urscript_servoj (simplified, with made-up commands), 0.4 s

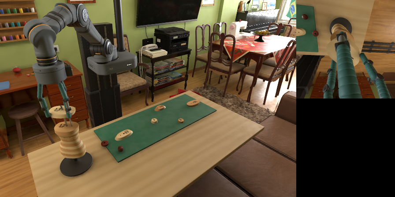R joints 33 13 41 66 -25 87 -121, 502 -411 1109, 1 0 -100, 76 -65 1, 82. Torso joints 865. Base. Camera 1224 -502 1526, -71 51 -49, 58 81 -1
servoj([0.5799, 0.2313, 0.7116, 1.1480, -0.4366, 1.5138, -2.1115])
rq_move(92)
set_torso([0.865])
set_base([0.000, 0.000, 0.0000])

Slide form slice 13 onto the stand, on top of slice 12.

servoj([0.5039, 0.3341, 0.7698, 1.2467, -0.3628, 1.3144, -2.0653])
rq_move(110)
